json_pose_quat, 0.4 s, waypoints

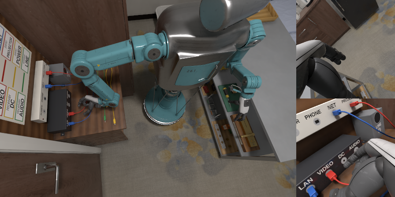R 137 -670 91, 41 -77 -49, -89 -46 -2, 33, tips 15 14 124, 15 80 125, 6 44 74. L 336 239 127, -6 0 -100, -100 0 6, 96, tips 15 12 123, 21 -106 124, 4 -106 125. Base. Camera 466 -368 994, -33 12 -94, 21 98 5
{"right": {"position": [0.137, -0.670, 0.091], "rotation": [0.253, 0.736, -0.452, 0.436], "gripper": 0.033, "thumb": [0.015, 0.014, 0.124], "index": [0.015, 0.080, 0.125], "middle": [0.006, 0.044, 0.074]}, "left": {"position": [0.336, 0.239, 0.127], "rotation": [0.021, 0.707, -0.707, -0.019], "gripper": 0.096, "thumb": [0.015, 0.012, 0.123], "index": [0.021, -0.106, 0.124], "middle": [0.004, -0.106, 0.125]}, "base": [0.000, 0.000, 0.000]}

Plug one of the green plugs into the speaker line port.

{"right": {"position": [0.075, -0.626, 0.085], "rotation": [0.143, 0.827, -0.255, 0.480], "gripper": 0.034, "thumb": [0.015, 0.013, 0.124], "middle": [0.006, 0.044, 0.073]}, "left": {"position": [0.335, 0.238, 0.128], "rotation": [0.020, 0.707, -0.707, -0.018]}}
